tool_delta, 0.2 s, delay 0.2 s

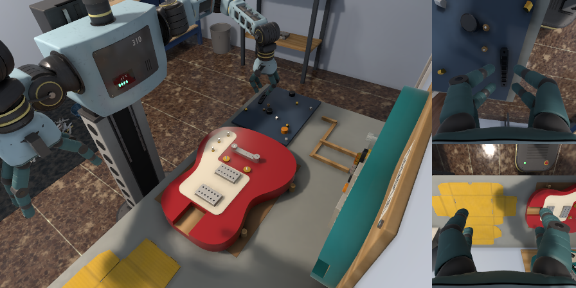R -304 363 298, 0 100 0, 60 0 80, 112, tips 19 -66 131, 19 66 131, -19 66 131, -19 -66 131. L 145 630 930, 0 100 0, -89 0 45, 29, tips 18 23 131, 19 -22 131, -19 -22 131, -19 22 131. Base. Camera 684, -5 71 71, 100 7 0

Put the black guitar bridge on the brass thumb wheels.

R500500500t500500500i500500500m500500500r500500500 L499501502500499499500t500500500i500499500m500500500r500500500 B500500500
